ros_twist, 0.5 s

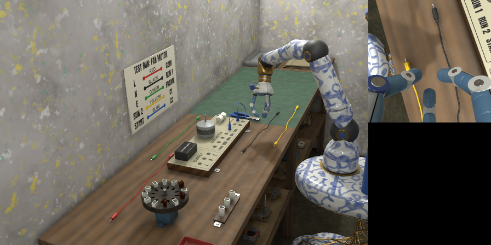R 427 -92 127, -7 45 -89, 62 -68 -40, 24, tips 0 -20 147, 17 10 147, -18 10 147. Base. Camera -46 1562 866, 43 -80 -41, -89 -45 -6

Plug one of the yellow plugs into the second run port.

twist: {linear: {x: -0.114, y: -0.029, z: -0.072}, angular: {x: 0.54, y: 0.54, z: -0.81}}
gripper: {position: 0.024}
thumb: {thumb_x: 0.000, thumb_y: 0.000, thumb_z: 0.000}
index: {index_x: 0.000, index_y: 0.000, index_z: 0.000}
middle: {middle_x: 0.000, middle_y: 0.000, middle_z: 0.000}
cmd_vel: {linear: {x: 0.000, y: 0.000}, angular: {z: 0.000}}
